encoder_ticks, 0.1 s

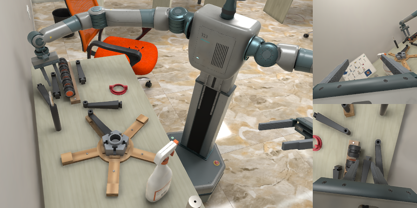R joints 73 67 -78 53 -83 89 -72, 562 -686 104, -7 19 -98, 84 -52 -16, 47. L joints 28 103 -34 115 18 30 -128, 563 404 466, 68 -73 -7, -69 -60 -41, 128. Torso joints 829. Base. Camera 1264 358 1092, -64 -35 -68, -56 82 9
2878,2811,1155,2653,1103,3061,1223,47,2365,3222,1660,3354,2248,2393,596,128,829,0,0,2048

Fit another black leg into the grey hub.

2866,2801,1131,2604,1056,3060,1213,47,2363,3222,1662,3353,2247,2393,598,128,829,0,0,2048
